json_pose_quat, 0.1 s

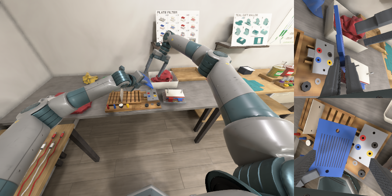R 788 -287 251, 2 42 -91, 8 -91 -42, 120. L 717 -204 228, 55 -64 -53, -7 -67 74, 10. Base. Head -18 41. Camera 138 -27 611, 72 -24 -66, -31 -95 0
{"right": {"position": [0.788, -0.287, 0.251], "rotation": [0.214, -0.976, -0.039, -0.020], "gripper": 0.120}, "left": {"position": [0.717, -0.204, 0.228], "rotation": [0.397, 0.871, 0.088, 0.278], "gripper": 0.010}, "base": [0.000, 0.000, 0.000], "head": [-0.319, 0.712]}

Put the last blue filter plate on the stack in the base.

{"right": {"position": [0.794, -0.275, 0.260], "rotation": [0.231, -0.973, 0.003, -0.014]}, "left": {"position": [0.726, -0.219, 0.230], "rotation": [0.494, 0.817, 0.136, 0.266], "gripper": 0.000}, "base": [0.000, 0.000, 0.001]}
